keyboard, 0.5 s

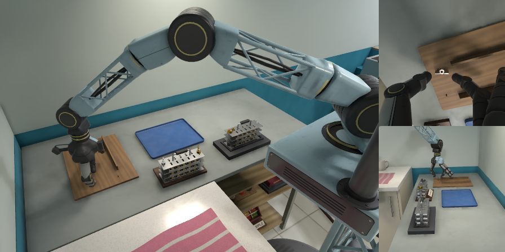R -366 711 719, 1 100 1, -19 -1 98, 48, tips 0 -37 176, 30 124 157, 0 34 178, -30 125 157. Base. Camera 1590, 1 56 83, 100 -1 0

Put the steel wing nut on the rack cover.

> f22 q1
